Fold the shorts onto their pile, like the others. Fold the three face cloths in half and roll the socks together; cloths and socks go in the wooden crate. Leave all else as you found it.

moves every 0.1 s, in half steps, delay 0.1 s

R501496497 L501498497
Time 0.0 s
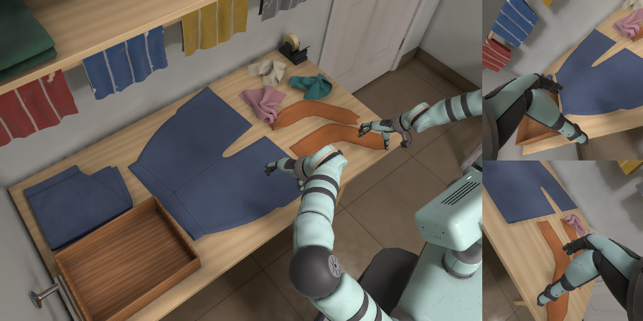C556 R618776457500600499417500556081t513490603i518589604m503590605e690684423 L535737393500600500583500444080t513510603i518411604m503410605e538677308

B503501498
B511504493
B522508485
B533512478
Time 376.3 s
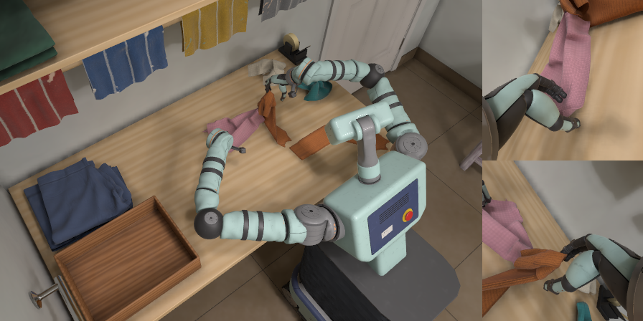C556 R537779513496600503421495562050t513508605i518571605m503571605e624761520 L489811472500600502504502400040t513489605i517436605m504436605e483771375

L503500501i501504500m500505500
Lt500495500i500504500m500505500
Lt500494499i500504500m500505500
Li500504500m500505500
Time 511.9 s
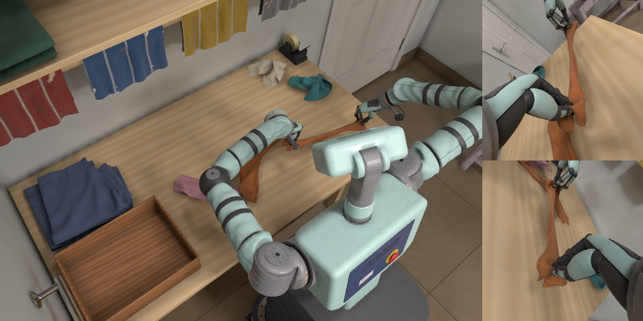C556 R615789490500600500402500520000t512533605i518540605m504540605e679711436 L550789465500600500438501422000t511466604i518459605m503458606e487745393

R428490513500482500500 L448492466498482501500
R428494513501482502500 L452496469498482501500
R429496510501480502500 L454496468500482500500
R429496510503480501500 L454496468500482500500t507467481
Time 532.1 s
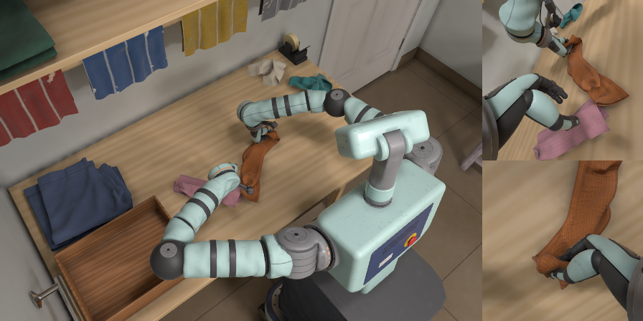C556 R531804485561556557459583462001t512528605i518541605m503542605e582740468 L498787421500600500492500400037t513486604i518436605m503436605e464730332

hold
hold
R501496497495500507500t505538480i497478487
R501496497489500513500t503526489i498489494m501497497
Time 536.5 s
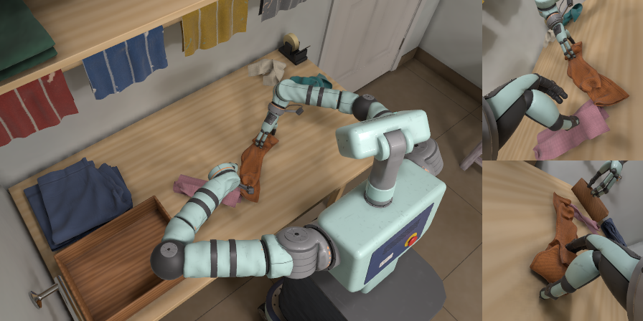C556 R530810483496600495438494422070t513498605i518580605m503581605e612760480 L498787421500600500492500400037t513486604i518436605m503436605e464730332

R499498494498500501500t500512500i500488500m500488500
R499498494t500512500i500488500m500488500
R499498494t500504500i500498500m500499500
R499496494t501514497i500491498m500496499
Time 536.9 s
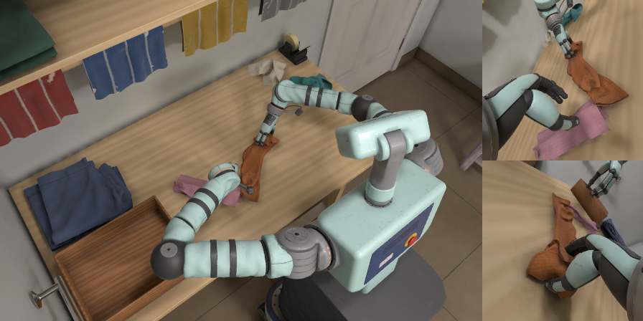C556 R529810482495600494438493422040t513513605i518565605m503566605e611760479 L498787421500600500492500400037t513486604i518436605m503436605e464730332

R497498495t500502500i500497500m500496500
R497498495t500505499i500495500m500497500
R499496494t501516496i500489498m500493499
R498494492504500495500t499500500i500499500m500500501
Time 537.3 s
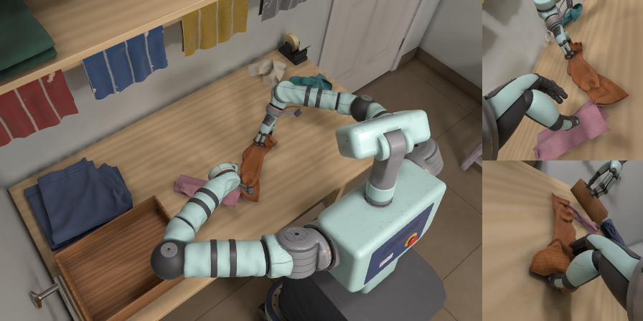C556 R528810481496600494438493422029t513520604i518560605m503562605e610760479 L498787421500600500492500400037t513486604i518436605m503436605e464730332

R496494493510500493500t499495502i500504501m500500501
R496492493513500491500t499489502i500508501
R497492490516500487500t500494501i500504501
R497492490519500485500t500498500i500501500e478472500
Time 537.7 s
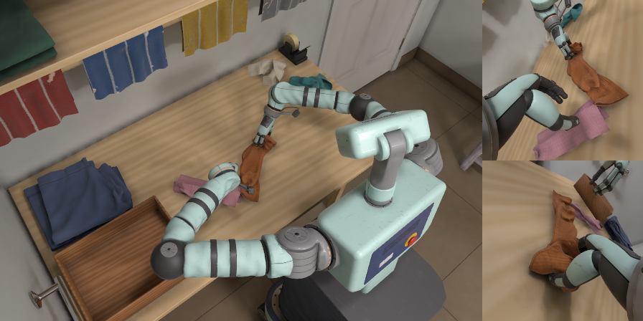C556 R527809480500600500438501422028t512520605i518560605m503561605e609758479 L498787421500600500492500400037t513486604i518436605m503436605e464730332

R495492491521500484500
R495490491526500480500
R497490490527500479500
R499492494516500487500
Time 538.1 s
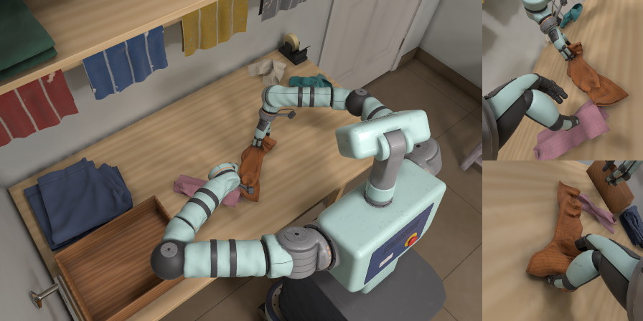C556 R526808478514598517439522424030t512518605i518560605m503561605e603751479 L498787421500600500492500400037t513486604i518436605m503436605e464730332

R501496497
hold
hold
hold
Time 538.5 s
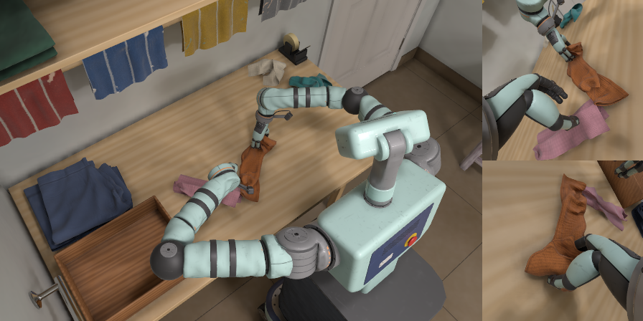C556 R526808478520595524441531426030t512518605i518560605m503561605e601749478 L498787421500600500492500400037t513486604i518436605m503436605e464730332

hold
hold
hold
R504490498497500504500t500496500i500504500m500504500
R503482496491500509500t500490500i500510500m500510500
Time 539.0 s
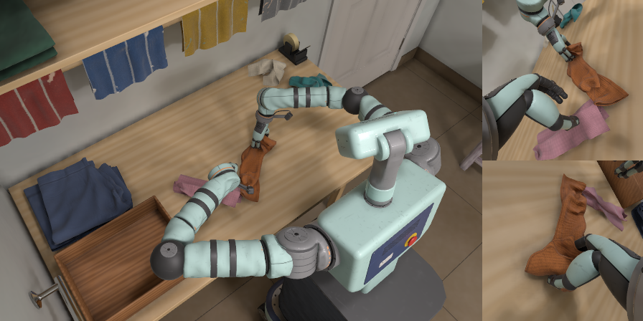C556 R526807478519595523441530425031t512518605i518561605m503561605e601749478 L498787421500600500492500400037t513486604i518436605m503436605e464730332

R503478496488500511500t500485500i500515500m500515500
R504476498487500509500t500484500i500516500m500516500
R504474500487500509500
R505472502489500510500
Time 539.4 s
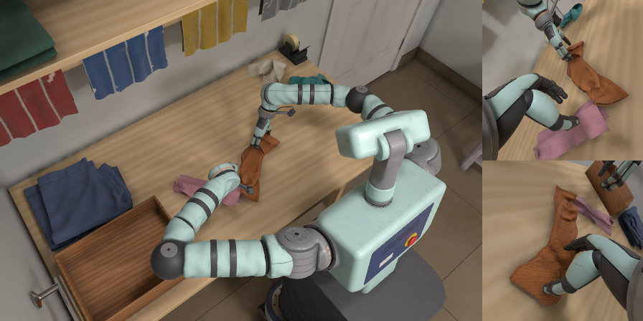C556 R525803477512598515439519423063t512502605i518578606m503578606e604749480 L498787421500600500492500400037t513486604i518436605m503436605e464730332

R506472503489500510500
R508472507489500508500
R508474507489500508500
R508476507490500507500
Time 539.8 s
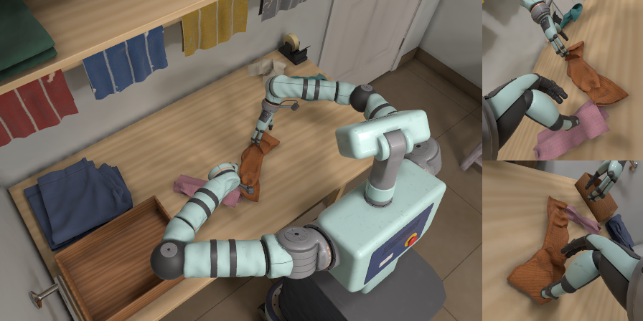C556 R526797478505600506438508422070t512498605i518580605m503581606e607749481 L498787421500600500492500400037t513486604i518436605m503436605e464730332

R509478509492500506500
R509482509494500505500
R506488503
R504494500498500501500
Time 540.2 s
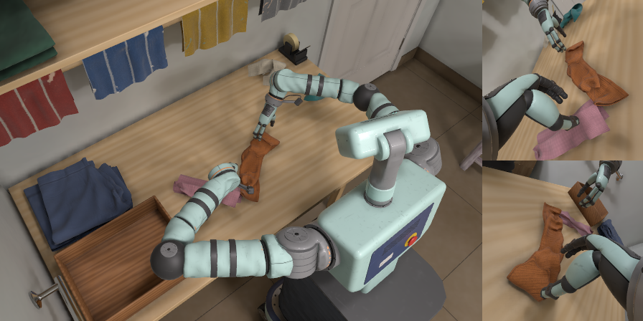C556 R527794480500600501437501422070t512498605i518580605m503581606e610749482 L498787421500600500492500400037t513486604i518436605m503436605e464730332

hold
R502498499
hold
R504498500t500502500i500497500m500498500
R512502505496500505500t500508500i500492500m500492500
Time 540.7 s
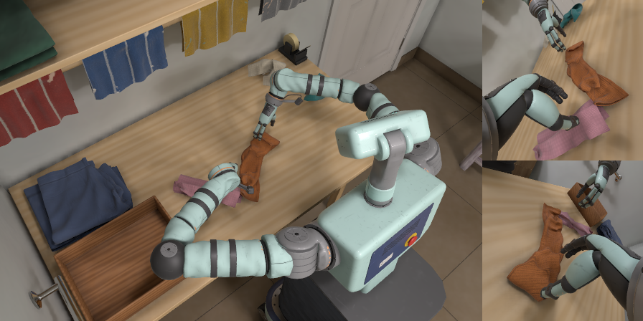C556 R528794480500600500437500422070t512498605i518580605m503581606e610749482 L498787421500600500492500400037t513486604i518436605m503436605e464730332

R520506512490500507500t500504500i500499500m500500499
R524512517487500509500t501510500i500494500m500497499
R524516517484500513500t500501500i500498500m500498500
R524520515482498514500t500504500i500496500m500495500
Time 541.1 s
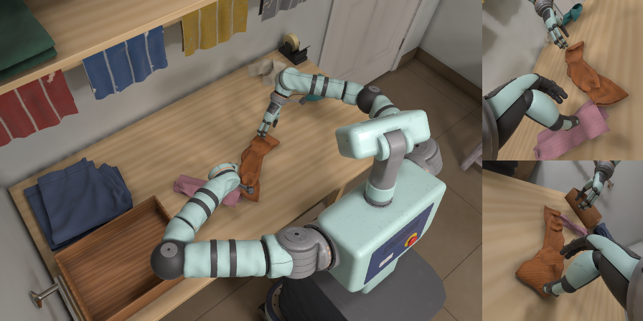C556 R531796483494600492438490422057t513506605i518574605m503577605e614752483 L498787421500600500492500400037t513486604i518436605m503436605e464730332

R521524514481498515500t500502500i500496500m500495501
R515524508481498515500t500501500i500499500m500498500
R509524504484500513500t501514499i500491500m500495500
R505526502490500507500t500501500i500499500m500498500
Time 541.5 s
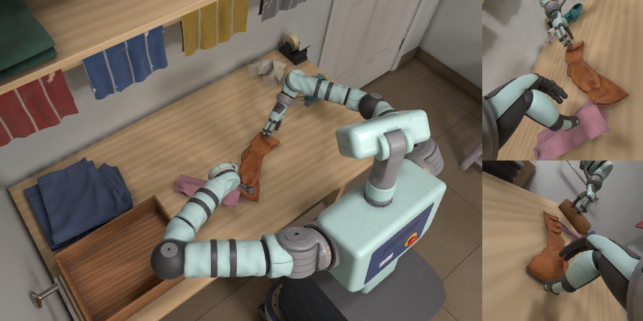C556 R534802485483596478441472424051t513508605i518571605m503572605e618760481 L498787421500600500492500400037t513486604i518436605m503436605e464730332

R504526498t500508499i500493499m500495499
R500522496t500495500i500503500m500499500
R500516496501500502500t500496500m500501500
R500508496
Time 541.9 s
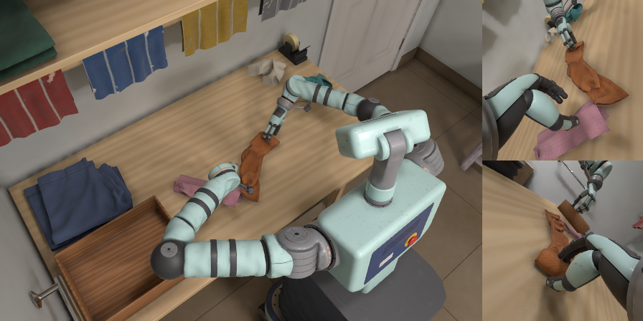C556 R534808485481595475442469425042t513513604i518567605m503568605e617764479 L498787421500600500492500400037t513486604i518436605m503436605e464730332

R501500497500500500500m500501500
hold
hold
R501500497504500498500t500506500i500495500m500495500
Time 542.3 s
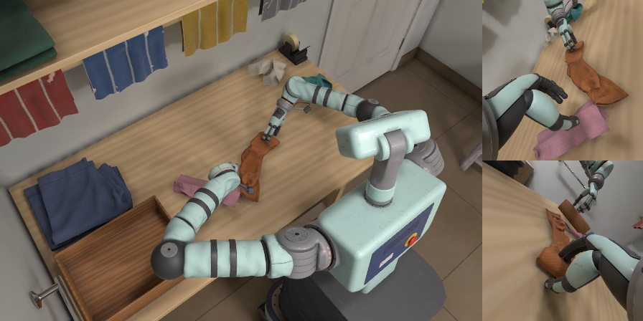C556 R534808485481595475442468425047t513510605i518570606m503570605e616765479 L498787421500600500492500400037t513486604i518436605m503436605e464730332

R499502494507500496500t500511500i500489500m500489500
R498502492507500496500t500512500i500488500m500488500
R498502492506500495500t500511500i500487500m500488500
R499500494506500495500t500503499i500496499m500499499
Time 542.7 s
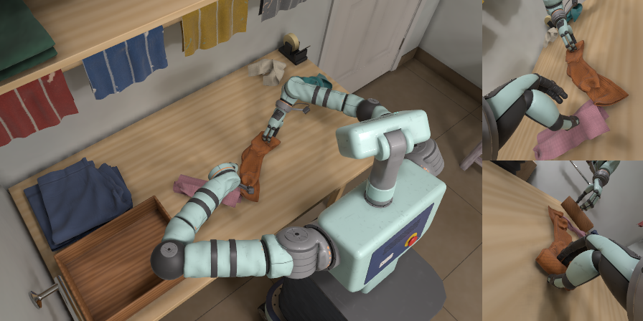C556 R534809484484596479441474424026t513520605i518559606m503559605e616764479 L498787421500600500492500400037t513486604i518436605m503436605e464730332

R498500492507500496500t501515495i500488496m500495498
R496500493507500496500t503527489i499481492m500490496
R497500495504500495500t503530486i499479491m501488496
R499500494503500496500t503522489i499484493
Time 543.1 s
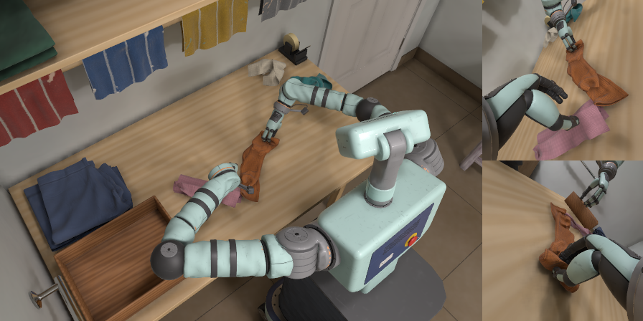C556 R533810483487598484440480423005t513533601i517549603m503551603e616763479 L498787421500600500492500400037t513486604i518436605m503436605e464730332

R499500494504500498500t503522489i500483493
R499498494505500497500t504520491i502484494m500495499
R499498494506500495500t503516494i503487496
R497498495510500493500t503514495i503488497m500496500
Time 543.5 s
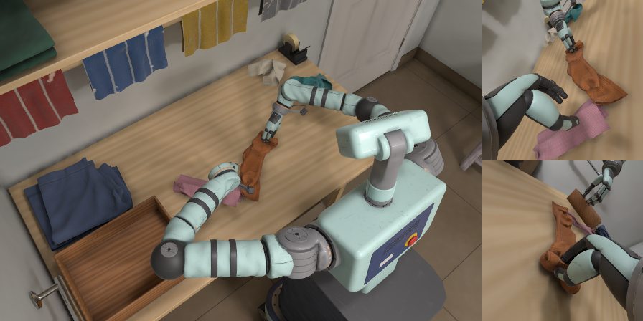C556 R532810482490599487439484422004t512533602i515549604m504549603e615763480 L498787421500600500492500400037t513486604i518436605m503436605e464730332

R496496493513500491500t502509497i501491498m500497500
Rt500503500i501496499m500500501
R503500496504500498500t500496502i501500501m499502502
R504500498
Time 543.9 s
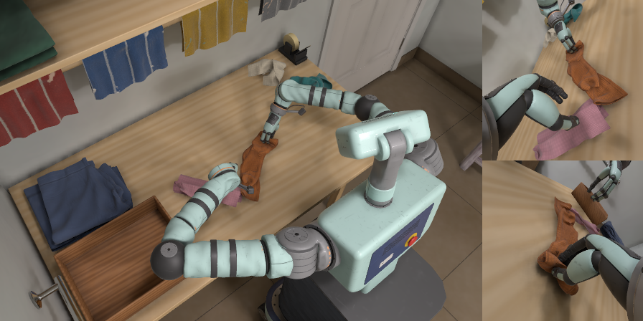C556 R532810482495600493439492421005t513531604i517548605m504549604e614760480 L498787421500600500492500400037t513486604i518436605m503436605e464730332

Rt500499500m500501501
Ri500499500
Rt500505499i500498499m500499500
Rt501515496i500491497m500496499
Rt503525489i499484493m500493497
Rt504532482i498479489m500490495
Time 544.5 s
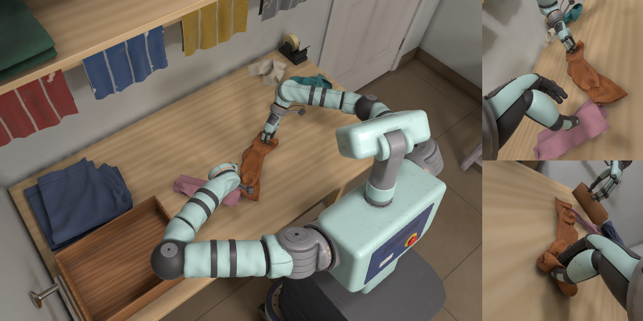C556 R532809481495600494439492421005t513530604i518547605m504548604e614760480 L498787421500600500492500400037t513486604i518436605m503436605e464730332

Rt504532482i498479489
hold
Ri498478489m501490496
Rt504532482
hold
R503500501t505533482i498477488m501490495
R502496499506500495500
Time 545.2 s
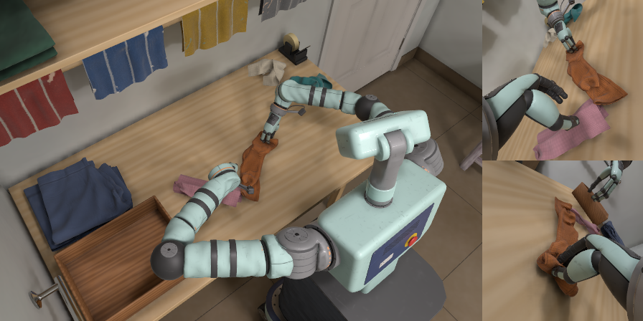C556 R532809481495600494439492421002t513531604i517546605m503546604e614760480 L498787421500600500492500400037t513486604i518436605m503436605e464730332

R501490497512500489500m502490495
R500486496516500487500i498477488m502490495
R499486494518500486500t504534481
R499484494521500484500
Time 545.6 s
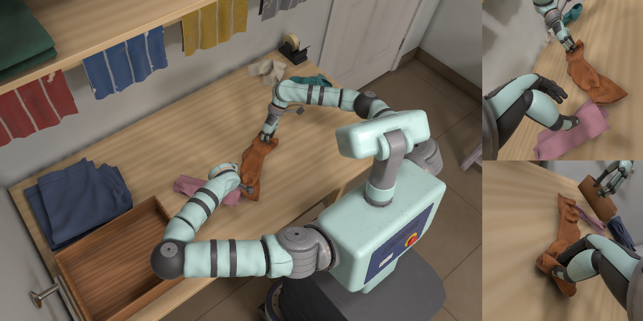C556 R531808481503600503439505421002t513531604i518546605m503545604e613757481 L498787421500600500492500400037t513486604i518436605m503436605e464730332

R496482493523500484500
R495484491525498483500m502490495
R494486489524498481500
R494486488526498480500
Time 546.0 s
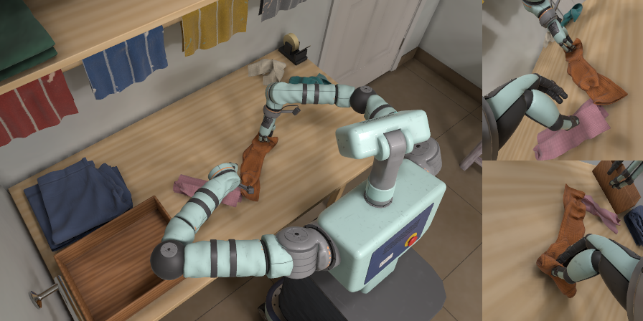C556 R531805480516596521441527423001t513531604i517546605m504544604e608751481 L498787421500600500492500400037t513486604i518436605m503436605e464730332

R493488486527498479500
R492490484527500479500
R492492484528500481500
R492494484527498482500
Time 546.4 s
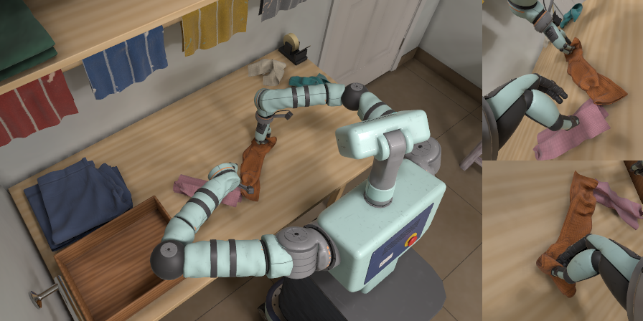C556 R529803478531586540448551431001t513531604i517545605m505544604e599744478 L498787421500600500492500400037t513486604i518436605m503436605e464730332

R492496484525498483500
R493498486525498483500
R493500486523498484500i498477488
R493500486521498484500t504534481
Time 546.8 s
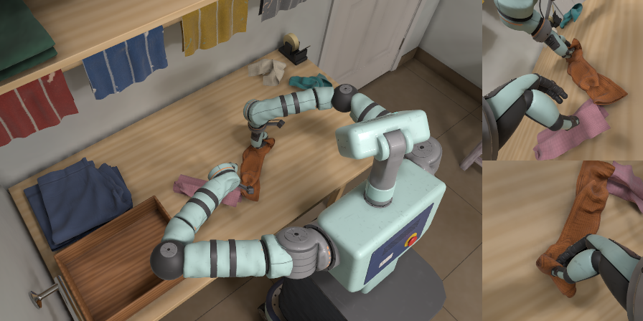C556 R527803476541572556458570442001t513531604i517545605m505544604e589740473 L498787421500600500492500400037t513486604i518436605m503436605e464730332

R494502488519498485500
R496502488519500488500
R497502490515500490500t504535481
R499500494
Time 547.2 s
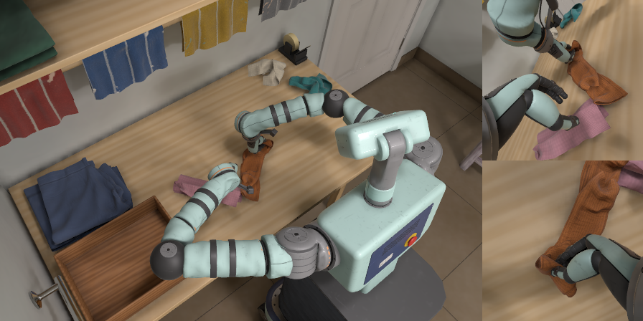C556 R525803473548558566466581453001t513531604i518544605m505544604e581740466 L498787421500600500492500400037t513486604i518436605m503436605e464730332

R501498497502500499500
hold
hold
hold
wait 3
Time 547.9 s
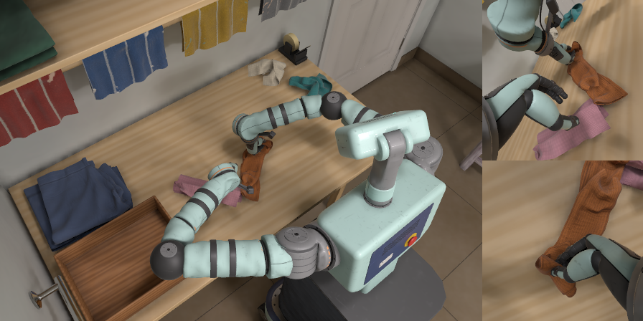C556 R525803473549556567468583454000t514531605i518544605m505544604e579740464 L498787421500600500492500400037t513486604i518436605m503436605e464730332

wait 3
R504496498494498505500t504534481i498478488
R503494496488498511500t502521490i499489494m499500498
R503494496484500513500t500497499i500510500m499514501
R504496498481500515500t499481500i500519500m499518501
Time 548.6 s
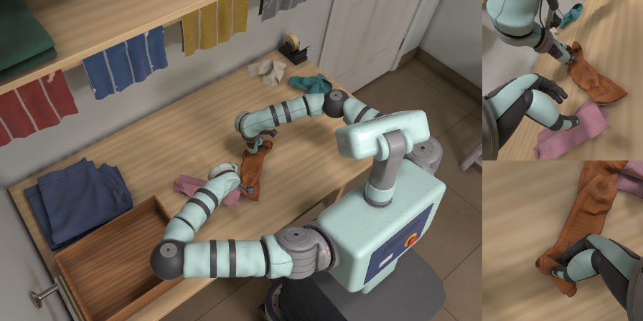C556 R525803472545563564464578449002t514531604i519545605m504546604e581740466 L498787421500600500492500400037t513486604i518436605m503436605e464730332

R503496496477498516500t499477500i499523500m500521501
R502494495475498517500
R502494495473498518500t500492500i500507500m500507500
R501496493473498518500t500499500i500501500
